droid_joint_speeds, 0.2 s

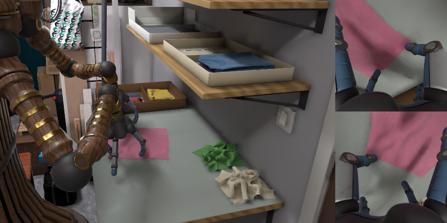R joints 59 52 -110 135 37 -99 100, 477 -120 838, 23 3 -97, 88 -43 19, 108, tips 0 -64 179, 146 0 157, 0 63 179, -145 0 159. L joints 73 50 -110 136 41 -95 48, 483 170 844, 21 -11 -97, -94 25 -23, 108, tips 0 64 179, 146 0 157, 0 -64 179, -146 0 158. Torso joints 351. Camera 379 -1275 1552, 21 89 -41, 98 -22 3

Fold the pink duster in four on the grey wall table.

[-0.02, 0.01, 0.12, 0.02, 0.15, -0.05, -0.05, 0.55, 0.000, 0.033, 0.001, 0.000, 0.000, 0.000, 0.000, -0.030, 0.000, 0.000, 0.000, 0.000, -0.16, 0.02, 0.17, -0.01, 0.15, -0.17, 0.01, 0.55, 0.000, -0.034, 0.000, 0.000, 0.000, 0.000, 0.000, 0.030, 0.000, 0.000, 0.000, 0.000, 0.000]
